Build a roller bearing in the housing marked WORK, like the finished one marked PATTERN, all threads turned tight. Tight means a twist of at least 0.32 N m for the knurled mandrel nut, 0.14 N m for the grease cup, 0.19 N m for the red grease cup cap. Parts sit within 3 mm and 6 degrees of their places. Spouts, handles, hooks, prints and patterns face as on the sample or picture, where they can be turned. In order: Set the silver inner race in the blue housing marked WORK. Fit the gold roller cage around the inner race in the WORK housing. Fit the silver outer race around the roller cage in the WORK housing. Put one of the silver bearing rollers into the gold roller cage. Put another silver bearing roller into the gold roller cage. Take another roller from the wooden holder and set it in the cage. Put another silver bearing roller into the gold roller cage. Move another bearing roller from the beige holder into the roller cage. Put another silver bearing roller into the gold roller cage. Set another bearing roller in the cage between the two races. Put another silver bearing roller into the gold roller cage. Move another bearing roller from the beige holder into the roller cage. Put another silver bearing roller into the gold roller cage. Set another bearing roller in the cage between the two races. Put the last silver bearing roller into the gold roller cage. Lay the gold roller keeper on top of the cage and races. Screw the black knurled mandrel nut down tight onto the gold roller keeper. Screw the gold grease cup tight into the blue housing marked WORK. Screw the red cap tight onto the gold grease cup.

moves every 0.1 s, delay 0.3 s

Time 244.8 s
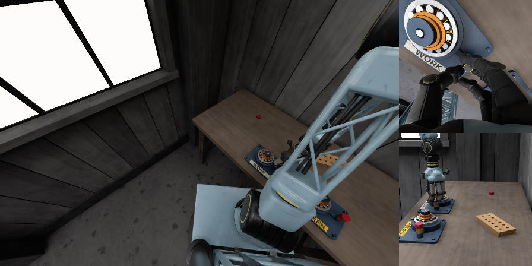C554 R624693328499600499597501476014t500486674i530495672m500524678r470494671e584516312

R509498507501545499500
R511498506501539499500t500519489
R513498505501532499500
R514498504501525499500m500486495
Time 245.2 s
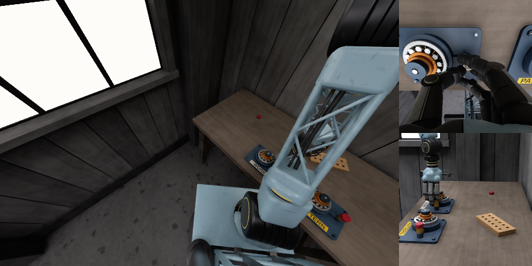C554 R623693328499600499554499416006t500490673i530490669m500520678r470494671e577518319

R515497503500518499500i500508505
R516497502500513499500t500515491m500489496
R516497501501508498500
R516497500t500517490i500506505m500486495r500497500
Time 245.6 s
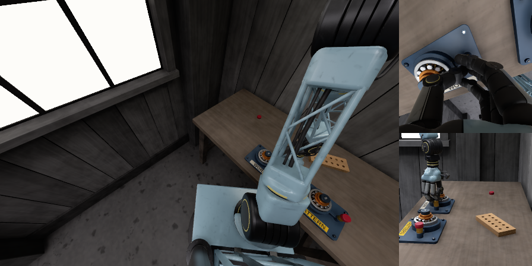C554 R623693329499600499515499401000t500494672i530487667m500516677r470494671e573520324

hold
hold
R516497500t500517490i500507505
Rt500508495i500515508m500493498r500508503
